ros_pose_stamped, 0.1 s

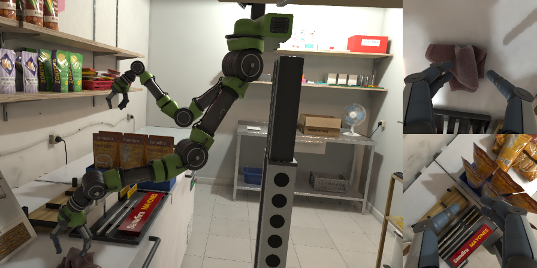R 731 -192 1310, 32 -28 -90, -65 -76 0, 38, tips 0 -28 146, 12 27 147, -12 27 147. L 595 517 897, -1 8 -100, 100 9 -1, 62, tips 0 40 145, 12 -39 146, -12 -39 146. Base. Camera 90 1429 1477, 11 -98 -17, -99 -12 6
right_pose: {position: {x: 0.7305, y: -0.1924, z: 1.3096}, orientation: {x: 0.916, y: -0.338, z: 0.204, w: 0.076}}
right_gripper: {position: 0.0378}
right_thumb: {thumb_x: 0.0000, thumb_y: -0.0280, thumb_z: 0.1456}
right_index: {index_x: 0.0115, index_y: 0.0269, index_z: 0.1465}
right_middle: {middle_x: -0.0115, middle_y: 0.0269, middle_z: 0.1465}
left_pose: {position: {x: 0.5946, y: 0.5172, z: 0.8973}, orientation: {x: -0.675, y: -0.737, z: -0.026, w: 0.034}}
left_gripper: {position: 0.0616}
left_thumb: {thumb_x: 0.0000, thumb_y: 0.0399, thumb_z: 0.1452}
left_index: {index_x: 0.0115, index_y: -0.0389, index_z: 0.1465}
left_middle: {middle_x: -0.0115, middle_y: -0.0389, middle_z: 0.1465}
base: {forward: 0.0000, left: 0.0000, turn_left: 0.000}

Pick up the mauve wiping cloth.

right_pose: {position: {x: 0.7304, y: -0.1926, z: 1.3097}, orientation: {x: 0.916, y: -0.338, z: 0.204, w: 0.076}}
right_gripper: {position: 0.0384}
right_thumb: {thumb_x: 0.0000, thumb_y: -0.0284, thumb_z: 0.1459}
right_index: {index_x: 0.0115, index_y: 0.0273, index_z: 0.1466}
right_middle: {middle_x: -0.0115, middle_y: 0.0273, middle_z: 0.1466}
left_pose: {position: {x: 0.5940, y: 0.5169, z: 0.8730}, orientation: {x: -0.675, y: -0.737, z: -0.028, w: 0.033}}
left_gripper: {position: 0.0622}
left_thumb: {thumb_x: 0.0000, thumb_y: 0.0404, thumb_z: 0.1450}
left_index: {index_x: 0.0115, index_y: -0.0398, index_z: 0.1464}
left_middle: {middle_x: -0.0115, middle_y: -0.0398, middle_z: 0.1464}
